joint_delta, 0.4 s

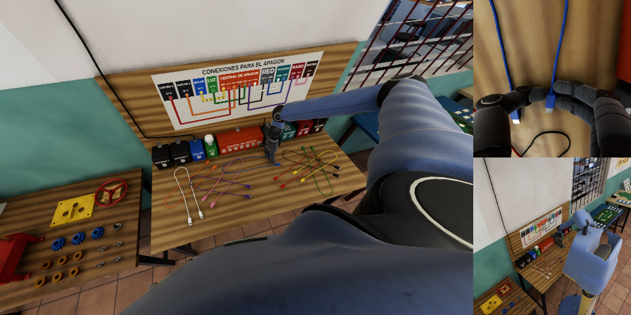R joints 75 58 -110 98 -59 -13 144, 646 -459 1, -1 -2 -100, 96 -28 0, 11, tips 0 -20 158, 15 11 159, -15 16 159. Torso joints 879. Base. Head -20 54. Camera 125 -34 885, 55 -20 -81, -34 -94 0

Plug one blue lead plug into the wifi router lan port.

R499499499499500500499497t500502500i500495501m500499500 B500500500
